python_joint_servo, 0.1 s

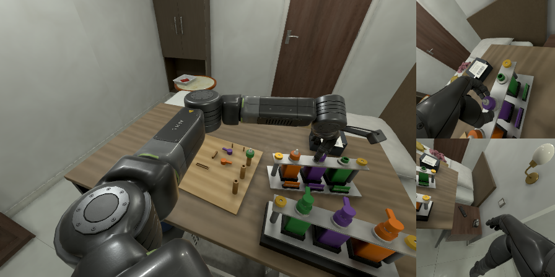R joints 15 119 15 121 108 -67 38, 365 -335 1190, 0 0 -100, 100 0 0, 96, tips 15 -12 123, 21 106 124, 4 106 125, -13 107 122, -28 104 102. L joints 90 39 -86 89 57 -73 62, 602 197 982, -1 0 -100, -99 -14 1, 33, tips 14 -24 124, 24 -71 125, 6 -71 126, -10 -40 61, -22 -40 55. Torso joints 294. Base. Head 54 37. Camera 62 70 1397, 44 65 -62, 81 -59 -3
right.servo_j([0.254, 2.080, 0.263, 2.119, 1.879, -1.162, 0.661])
right.gripper.move(0.096)
right.move_thumb(0.015, -0.012, 0.123)
right.move_index(0.021, 0.106, 0.124)
right.move_middle(0.004, 0.106, 0.125)
right.move_ring(-0.013, 0.107, 0.122)
right.move_little(-0.028, 0.104, 0.102)
left.servo_j([1.577, 0.686, -1.508, 1.555, 0.992, -1.282, 1.078])
left.gripper.move(0.033)
left.move_thumb(0.014, -0.024, 0.124)
left.move_index(0.024, -0.071, 0.125)
left.move_middle(0.006, -0.071, 0.126)
left.move_ring(-0.010, -0.040, 0.061)
left.move_little(-0.022, -0.040, 0.055)
torso.move(0.294)
base.move(0.000, 0.000, 0.000)
head.move(0.942, 0.647)

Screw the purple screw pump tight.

right.servo_j([0.255, 2.080, 0.264, 2.118, 1.880, -1.163, 0.661])
left.servo_j([1.591, 0.540, -1.527, 1.464, 0.906, -1.599, 1.548])
left.gripper.move(0.032)
left.move_thumb(0.015, -0.025, 0.124)
left.move_middle(0.006, -0.070, 0.126)
left.move_ring(-0.010, -0.039, 0.066)
left.move_little(-0.021, -0.039, 0.060)
